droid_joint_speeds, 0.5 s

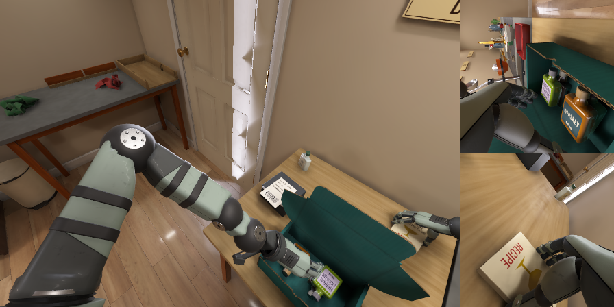R joints 83 64 53 38 17 -60 -120, 480 -563 14, 4 3 -100, 72 69 5, 81, tips 13 -8 104, 18 86 105, 3 85 105, -11 81 102. L joints 106 6 56 121 4 16 -133, 325 -151 104, 50 -40 -77, 64 77 1, 81, tips 13 10 103, 18 -89 104, 3 -90 106, -11 -90 102. Torso joints 716. Base. Head 7 45. Camera 135 7 662, 70 9 -70, 12 -99 0

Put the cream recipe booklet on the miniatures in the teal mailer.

[0.09, 0.03, -0.05, 0.06, 0.05, 0.02, -0.02, 0.22, 0.000, 0.000, 0.000, 0.000, 0.000, 0.000, 0.000, 0.000, 0.000, 0.000, 0.000, 0.000, 0.09, 0.02, 0.05, 0.04, 0.04, -0.03, 0.09, 0.00, 0.000, 0.000, 0.000, 0.000, 0.000, 0.000, 0.000, 0.000, 0.000, 0.000, 0.000, 0.000, 0.000, 0.000, 0.000, 0.000, 0.00, 0.00]
